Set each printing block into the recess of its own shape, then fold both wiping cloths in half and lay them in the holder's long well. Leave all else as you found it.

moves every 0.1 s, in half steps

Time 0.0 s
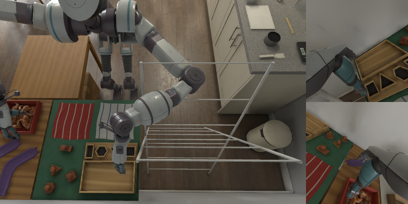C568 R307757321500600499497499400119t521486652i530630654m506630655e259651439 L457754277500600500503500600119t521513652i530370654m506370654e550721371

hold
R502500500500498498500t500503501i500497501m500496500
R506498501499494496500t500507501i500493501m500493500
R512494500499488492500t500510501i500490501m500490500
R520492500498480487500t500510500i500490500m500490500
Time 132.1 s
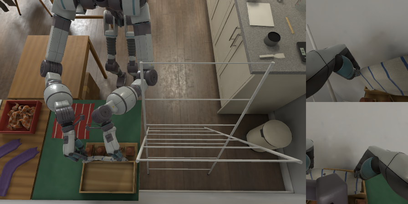C568 R405760274544578455478461411000t516547654i526561654m509556579e329765417 L452762275531583454467555577000t519454654i526435655m509444578e487777409

R505598448507500497500 L506598446505500505500e516484489
R503596442 L507594438e495484485
R504584432 L499586429504502503500
R500574425500502500500 L498574424
R499560429 L497560428
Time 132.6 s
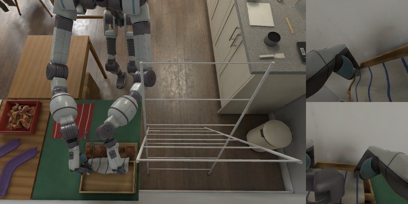C568 R405782257545579458477464409000t516547654i526561654m509556579e341763411 L453784258529585457466551579000t519454654i526435655m509444578e485771404

R499548437 L497550436
R500538443 L498538443
R502532445 L498532447
R500524457 L499526459
R499516471 L497518473
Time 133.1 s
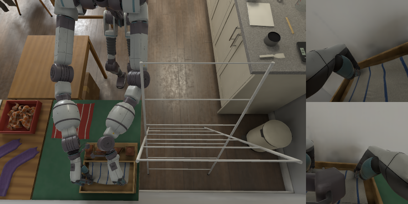C568 R406790244545578457477464410000t516547654i526561654m509556579e355753402 L453792245529585457466551579000t519454654i526435655m509444578e475761397

R498508487 L498510487
hold
L498502500
hold
R498508498t506522493i503485494m500500501 L500502498t504481494i503517493m500501501
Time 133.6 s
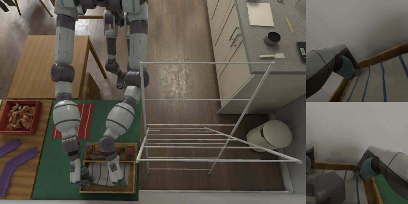C568 R405790243545578457477464410000t517547654i526561654m509556579e357751401 L453793244529585456466552579000t519454654i526435655m509444578e473760396

R498504489t508532488i505474488 L498498489t505471489i504528488m500501502
R497500481t508537484i506470484m500499501 L497494481t505466486i504532484
R499496482t506527489i502481491m500499504 L497490481t504476490i502522489m500500504
R500490488t505506496i499501498m500498509 L500490488t505496498i498500498m500501508
R499482494t504490499i497516501m500499511 L499484494t507513501i497480502m500501511
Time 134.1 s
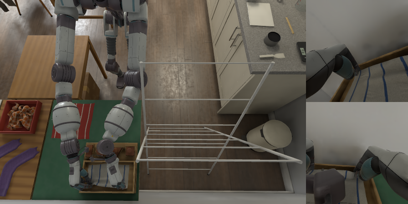C568 R405789240545578457477464410000t516548653i526563654m509554586e361746398 L452791241529585456466552579000t514449651i526440653m509446586e471756394

R498476500t505488500i496518501m500500509 L498476500t508514502i497480502m500500509
R495470505502500500500t506488501i497517501 L495470505i498485502
R494470509504498501500t502495500i499506500 L495468507
R500478520509492504500t500499500i500501500 L494472511
R506496534517488505500t499501500i500498500e465494502 L493484515
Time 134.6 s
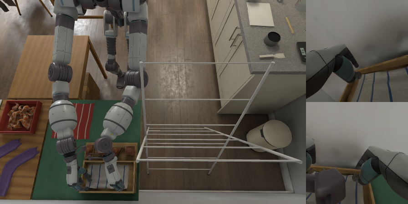C568 R404783243544581462480468408010t522537653i523580655m509554593e356746399 L451784242529585456466552579008t521462653i523422655m509445593e472756394

R512506545525486509500 L492494519
R514508547527484509500t500501500 L492494519e515514507
R511506539523486506500 L493498515
R507504526516490503500 L496496509
R504500513508494501500
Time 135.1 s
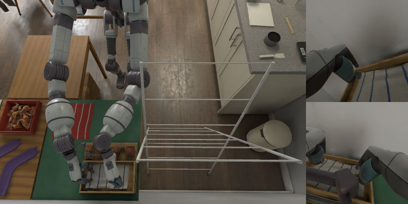C568 R407785253543588481491483402009t521537653i523579655m509554593e351744399 L449783246529585456466552579008t522462653i523422655m509445593e475760396

hold
hold
hold
R500512500
R500522500
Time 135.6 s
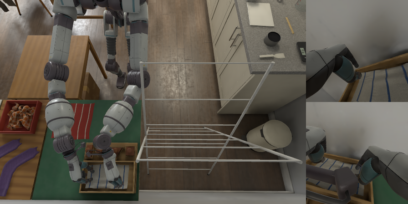C568 R407786253543589482492484402009t521537653i523579655m509554593e351744399 L449782246529585456466552579008t522462653i523422655m509445593e475760396

R500530500
R500526500
R500524500
R502520500
hold
